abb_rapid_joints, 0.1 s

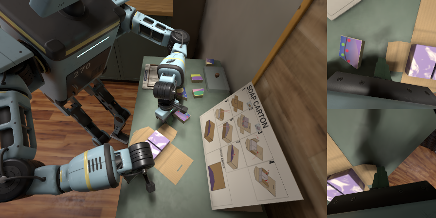R joints 96 42 -75 91 81 -98 62, 504 -249 25, -21 -2 -98, -23 -97 7, 0. L joints 106 17 -93 95 65 -83 66, 518 29 26, 21 1 -98, -24 -97 -6, 0. Torso joints 372. Base. Camera 673 -382 695, -26 55 -79, 87 49 5
T_ROB_R: MoveAbsJ [95.9,41.7,-75.0,91.2,80.6,-98.1,61.7], vmax, fine, tool0;
T_ROB_R: g_MoveTo 0.0;
T_ROB_L: MoveAbsJ [106.0,16.9,-92.6,94.9,64.5,-83.3,65.7], vmax, fine, tool0;
T_ROB_L: g_MoveTo 0.0;
Set_torso [371.9];
Set_base [0.0,0.0,0.0];

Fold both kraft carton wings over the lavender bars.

T_ROB_R: MoveAbsJ [96.1,39.2,-73.2,83.9,87.3,-100.8,56.3], vmax, fine, tool0;
T_ROB_R: g_MoveTo 0.1;
T_ROB_L: MoveAbsJ [105.6,19.7,-93.4,102.1,57.0,-79.4,72.4], vmax, fine, tool0;
T_ROB_L: g_MoveTo 0.2;
